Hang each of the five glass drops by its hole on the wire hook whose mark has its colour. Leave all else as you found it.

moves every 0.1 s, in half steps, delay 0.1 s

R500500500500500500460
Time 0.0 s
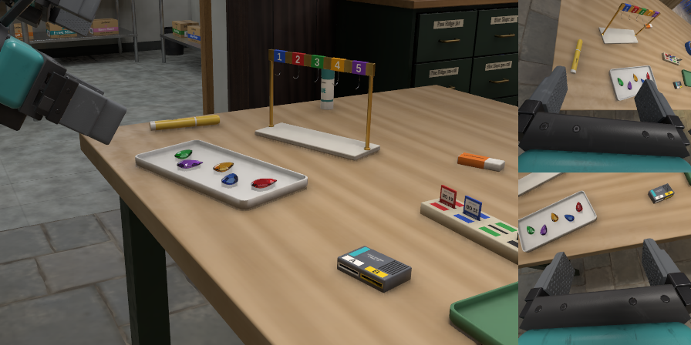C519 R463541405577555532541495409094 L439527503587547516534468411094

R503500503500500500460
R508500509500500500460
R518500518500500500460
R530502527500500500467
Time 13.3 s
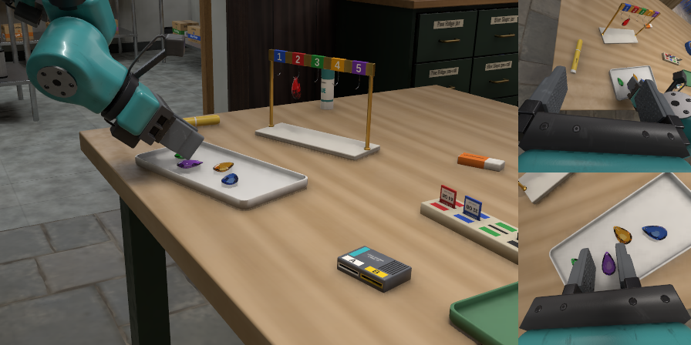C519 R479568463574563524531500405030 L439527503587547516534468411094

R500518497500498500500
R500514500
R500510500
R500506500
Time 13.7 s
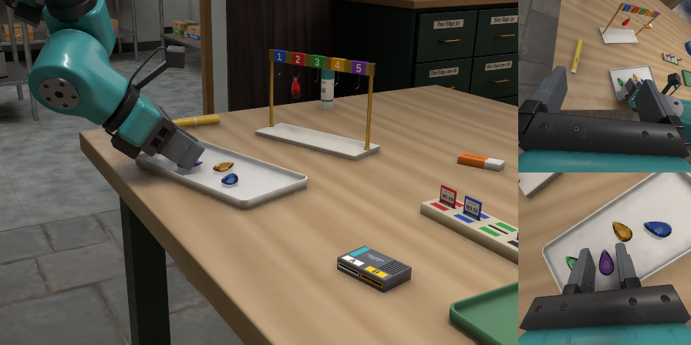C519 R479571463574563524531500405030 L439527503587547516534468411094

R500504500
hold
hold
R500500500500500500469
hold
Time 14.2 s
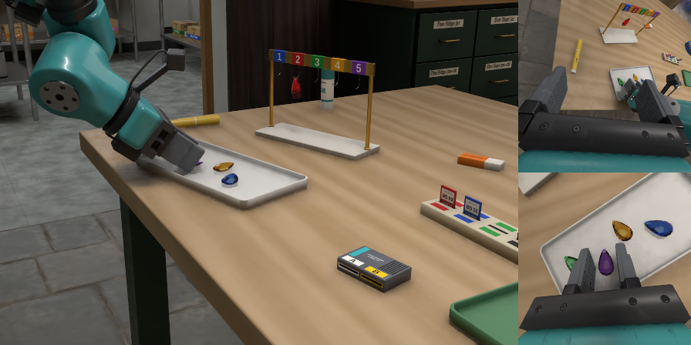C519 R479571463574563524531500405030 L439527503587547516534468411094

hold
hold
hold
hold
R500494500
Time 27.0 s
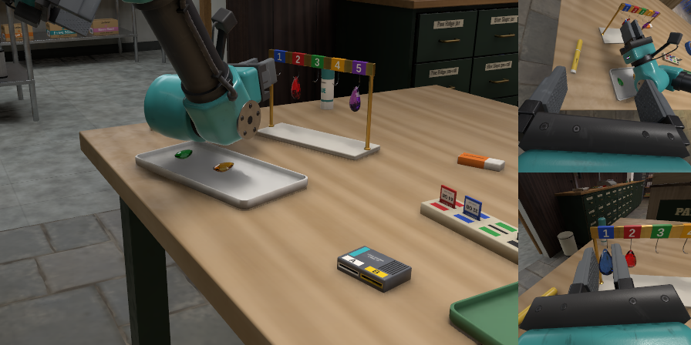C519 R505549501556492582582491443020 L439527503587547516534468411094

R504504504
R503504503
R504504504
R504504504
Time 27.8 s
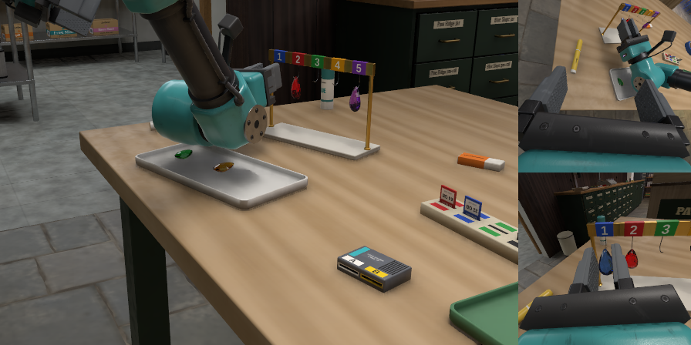C519 R506551503556492583582491444020 L439527503587547516534468411094

R504504504
hold
hold
hold
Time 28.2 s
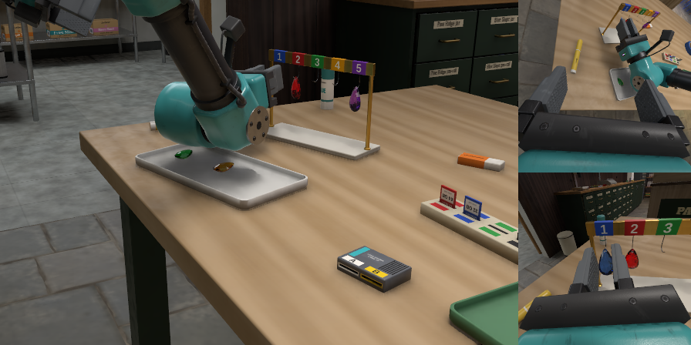C519 R507551504556492583582491444020 L439527503587547516534468411094

R500500500501500501510
hold
hold
hold
hold
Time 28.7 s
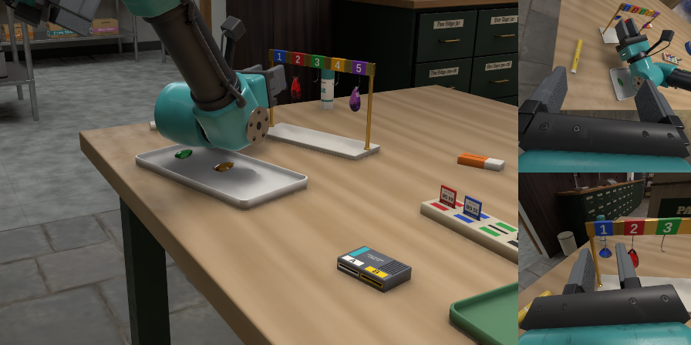C519 R507551504556492582582492444030 L439527503587547516534468411094

hold
hold
R496498496499500501500
R489496489497500503500
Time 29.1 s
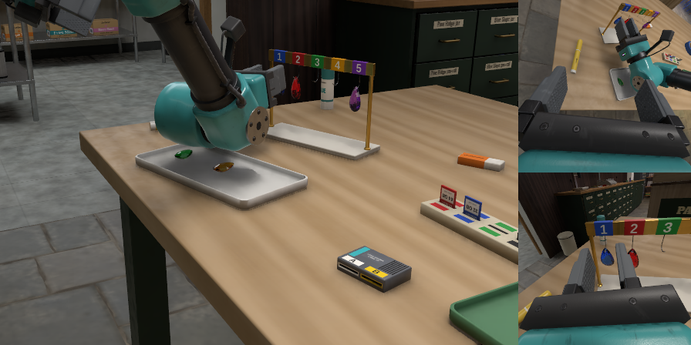C519 R507551504556492583582492444030 L439527503587547516534468411094

R482496479493498507500
R473498473489496511500
R463500466483496514500
R456502462477494517500
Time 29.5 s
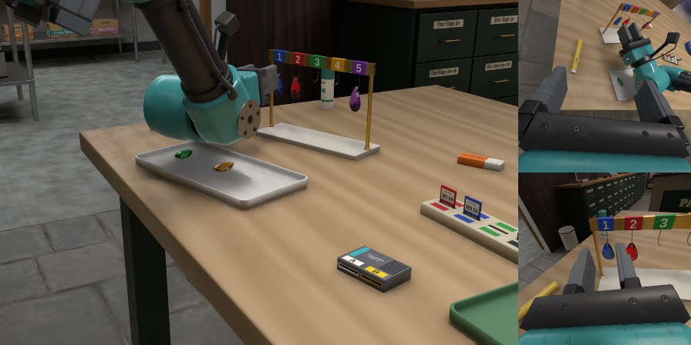C519 R502551499555501584584493445030 L439527503587547516534468411094

R452506457473494521500
R448510456470494521500
R448514456470492521500
R448518456467492521500
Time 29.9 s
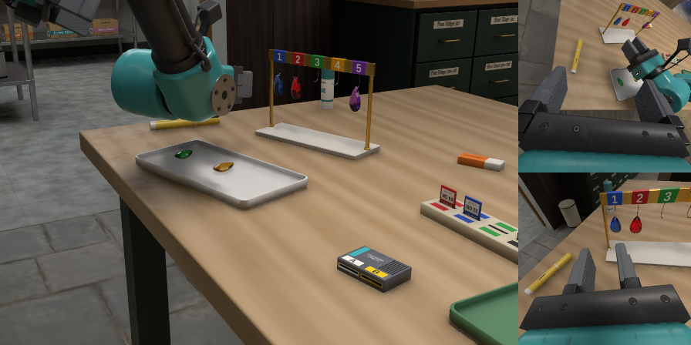C519 R491552489549526583587495450030 L439527503587547516534468411094

R448526459469494520500
R451530462470494518500
R455532466473494515500
R465534473477496514500
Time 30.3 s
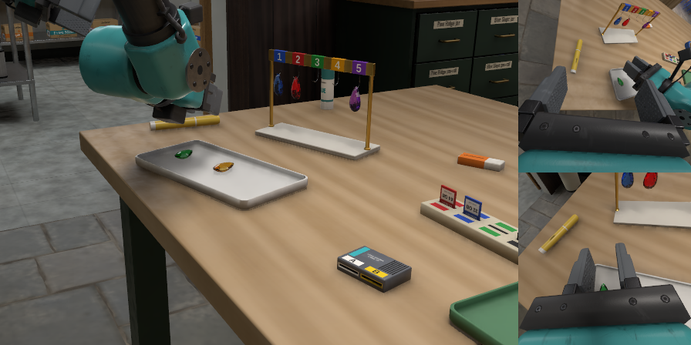C519 R481557481541548578589497455030 L439527503587547516534468411094

R476534482483498511500
R484532487487498510500
R490526493491498506500
R496516499
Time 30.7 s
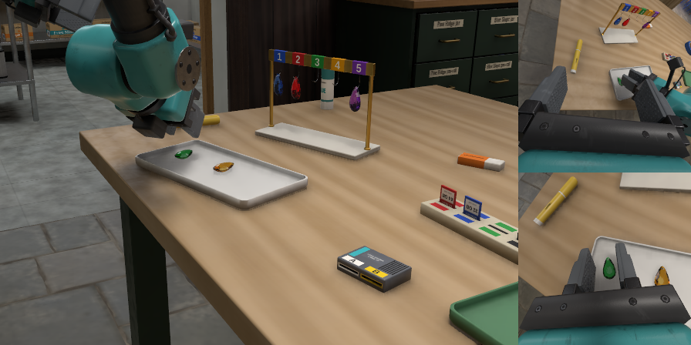C519 R475564477534561572591500458030 L439527503587547516534468411094

R499510499499500501500
R500504500
hold
hold
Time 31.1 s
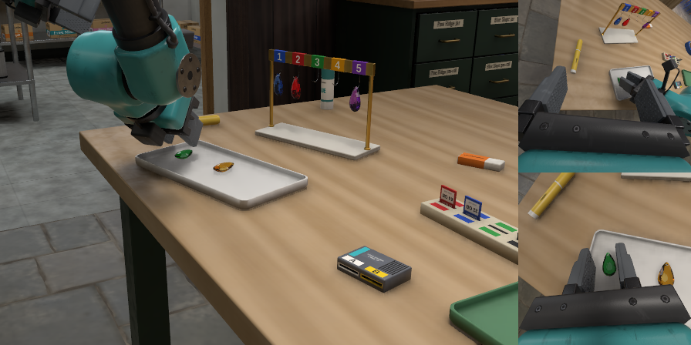C519 R474566476533563571591500458030 L439527503587547516534468411094

hold
R501502499
R501504496500502500500
R501512496500504500500
R500518497500504500500
R501518499500504500500
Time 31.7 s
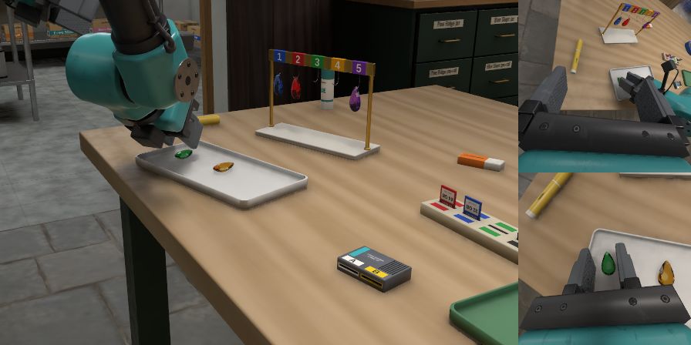C519 R474568476534563570590500456030 L439527503587547516534468411094

R501514499
R500510500
R500506500
hold
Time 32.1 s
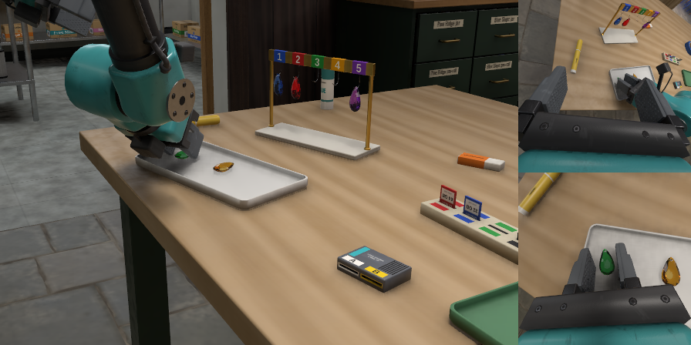C519 R474571476535563569589500455030 L439527503587547516534468411094

hold
R500500500500500500469
hold
hold
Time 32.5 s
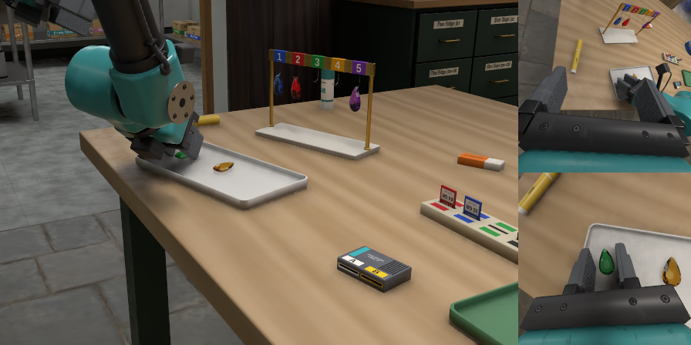C519 R474571475535563569589500455025 L439527503587547516534468411094

hold
hold
hold
R500494500
R501486501
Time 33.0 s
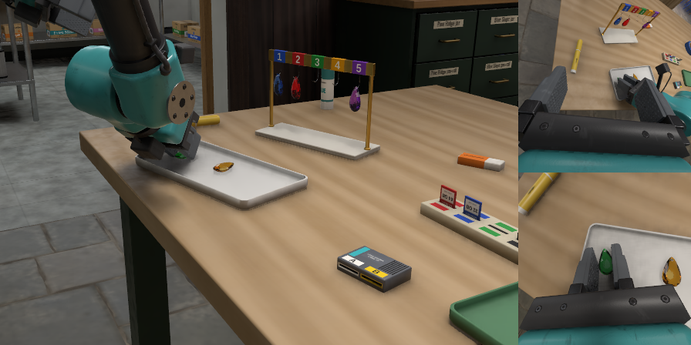C519 R474571475535563569589500455021 L439527503587547516534468411094

R507474501503500497500
R513462501507502496500
R524452502514504492500
R537448503521506487500
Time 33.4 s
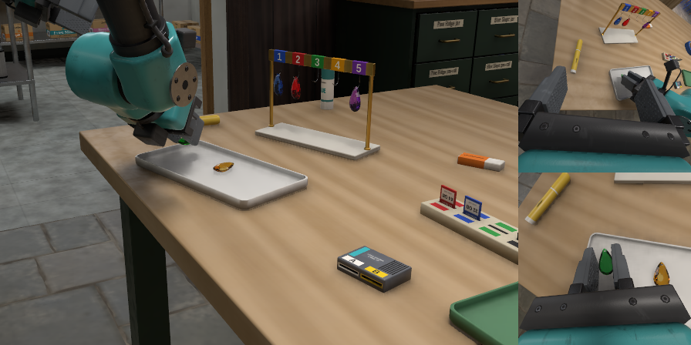C519 R477563476539557572589499454021 L439527503587547516534468411094

R549452504524508485500
R558454507527508482500
R559462509530508482500
R561470510531510480500
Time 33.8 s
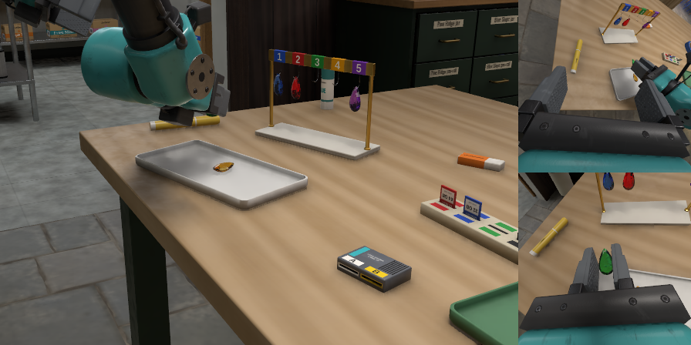C519 R489553477549537579585498448021 L439527503587547516534468411094

R564476513531510480500
R565480514530510482500
R562484517527510482500
R562488520526508483500
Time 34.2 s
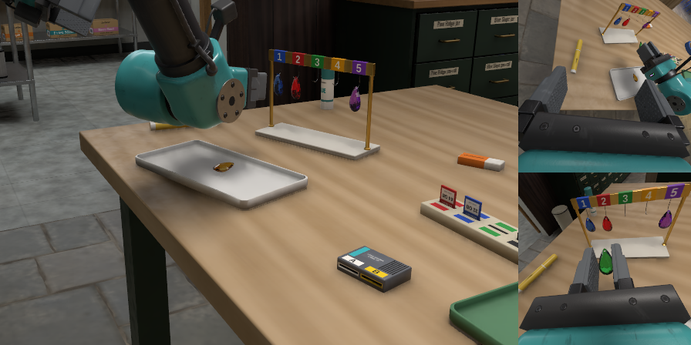C519 R502549480558515580581498442021 L439527503587547516534468411094

R559494523523506486500
R551498523518506487500
R540502523513506490500
R531504520509504494500
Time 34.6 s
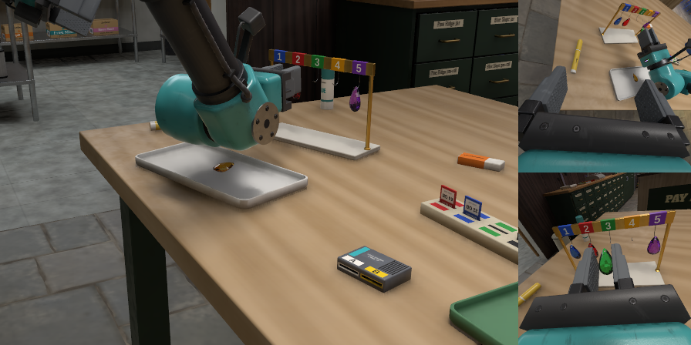C519 R514548485562496578578499438021 L439527503587547516534468411094

R521506516506502497500
R513504510
hold
hold
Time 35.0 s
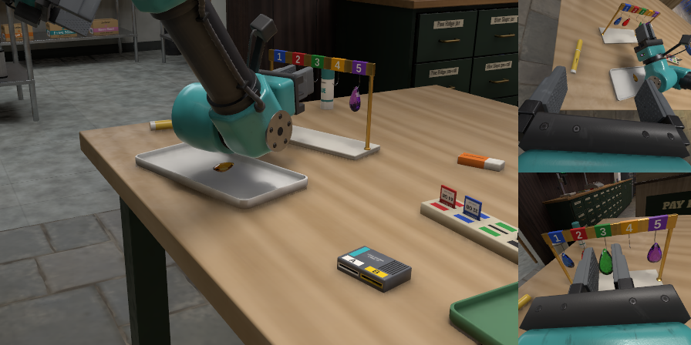C519 R518549488563492577578500437021 L439527503587547516534468411094

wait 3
R501502504
R504504507
R506504509
R506502506
